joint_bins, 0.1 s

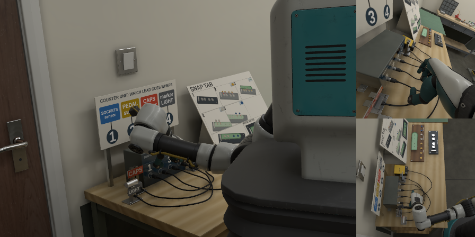R joints 23 5 78 -37 -101 113, 482 -393 86, 27 -14 -95, -45 -89 0, 28, tips 16 17 107, 16 77 107, 6 44 74, -10 40 66, -21 39 59. Torso joints 399. Base. Camera -61 731 540, 39 -89 -24, -92 -39 -7

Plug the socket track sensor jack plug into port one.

122 126 146 124 119 121 75 128 128 128 128 128 128 128 128 128 128 128 128 128 128 128 128 128 128 128
